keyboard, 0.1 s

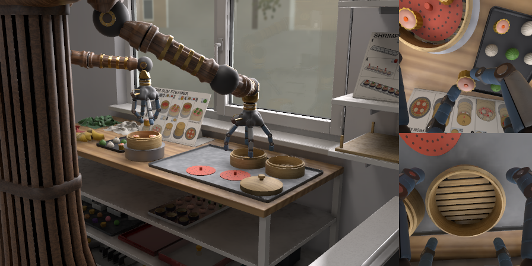R 225 588 2034, -1 100 0, 2 0 100, 186, tips 0 -103 179, 103 0 179, 0 103 179, -103 0 179. L -275 517 2312, 1 100 -3, -96 1 -28, 31, tips 0 25 179, 137 0 165, 0 -26 179, -136 0 165. Base. Camera 670, 0 25 97, 100 0 0

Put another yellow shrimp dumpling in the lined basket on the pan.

R> x1 L> r2 s23 e4 x15
